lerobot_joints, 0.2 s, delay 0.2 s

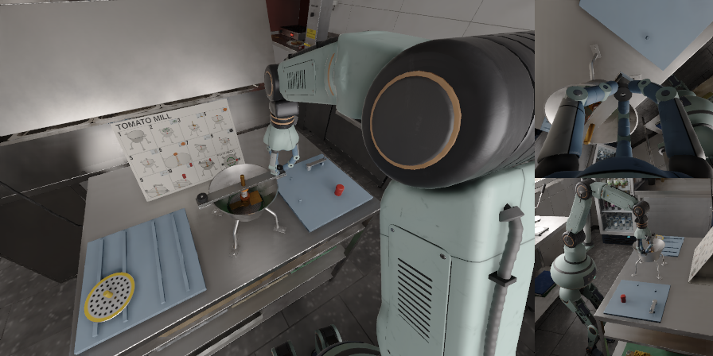R joints -2 14 88 0 69 165, 483 15 211, -1 0 -100, -96 -28 1, 20, tips 0 -18 146, 15 7 146, -17 10 146. Torso joints 243. Base. Camera 52 186 632, 67 -20 -71, -29 -96 0
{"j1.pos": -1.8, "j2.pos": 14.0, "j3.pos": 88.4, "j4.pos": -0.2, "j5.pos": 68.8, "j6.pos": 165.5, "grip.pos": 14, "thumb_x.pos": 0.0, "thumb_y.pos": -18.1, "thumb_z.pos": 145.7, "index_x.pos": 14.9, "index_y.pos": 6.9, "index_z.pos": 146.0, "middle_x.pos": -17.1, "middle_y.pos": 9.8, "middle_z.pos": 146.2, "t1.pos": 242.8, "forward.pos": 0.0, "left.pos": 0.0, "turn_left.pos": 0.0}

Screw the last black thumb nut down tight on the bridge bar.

{"j1.pos": -1.9, "j2.pos": 13.7, "j3.pos": 88.6, "j4.pos": -0.3, "j5.pos": 68.8, "j6.pos": 168.0, "grip.pos": 4, "thumb_x.pos": 0.0, "thumb_y.pos": -4.5, "thumb_z.pos": 139.2, "index_x.pos": -6.5, "index_y.pos": 0.4, "index_z.pos": 134.5, "middle_x.pos": 1.8, "middle_y.pos": -2.8, "middle_z.pos": 134.8, "t1.pos": 242.8, "forward.pos": 0.0, "left.pos": 0.0, "turn_left.pos": 0.0}
